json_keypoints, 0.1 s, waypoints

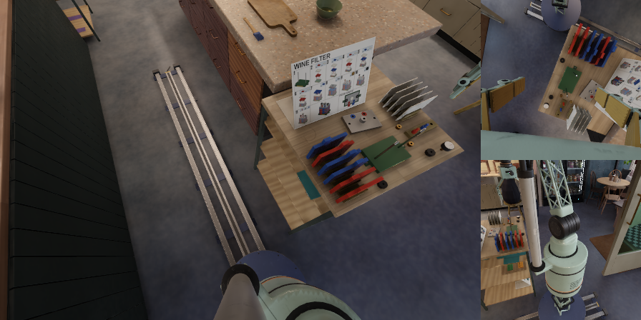R 677 103 1225, 0 -1 -100, 0 100 -1, 176. Base. Head 50 65. Camera 19 257 1629, 27 33 -90, 77 -64 0
{"arm": {"points": [677.0, 104.7, 1344.9, 676.9, 5.6, 1225.9, 676.8, 201.4, 1223.8]}, "base": [0.0, 0.0, 0.000], "head": [0.881, 1.131]}

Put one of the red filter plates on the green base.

{"arm": {"points": [676.5, 103.3, 1344.9, 676.6, 5.3, 1224.9, 676.6, 201.3, 1224.9]}, "base": [-13.5, -50.2, 0.143]}
